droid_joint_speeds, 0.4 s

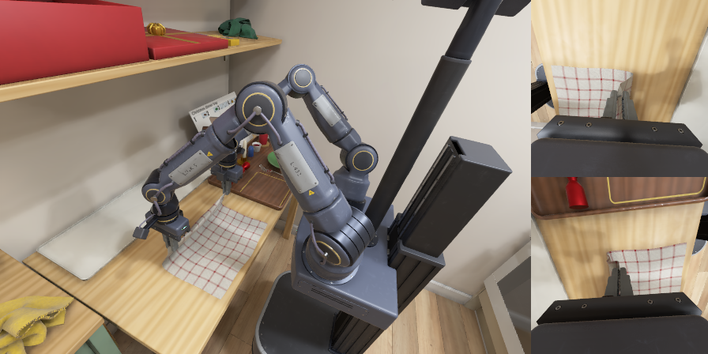R joints -15 54 15 88 -38 55 -37, 486 -1 866, 0 0 -100, -100 3 0, 2. L joints -20 47 -46 94 17 46 -117, 495 295 866, -1 0 -100, 100 -3 -1, 9. Torso joints 509. Base. Camera 124 631 1472, 26 -77 -58, -91 -39 11

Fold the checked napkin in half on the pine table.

[-0.19, -0.11, -0.09, 0.62, -0.13, -0.42, 0.46, 0.97, 0.01, -0.23, 0.00, 0.67, -0.02, -0.50, -0.19, 0.94, 0.002, 0.000, 0.000, 0.000]
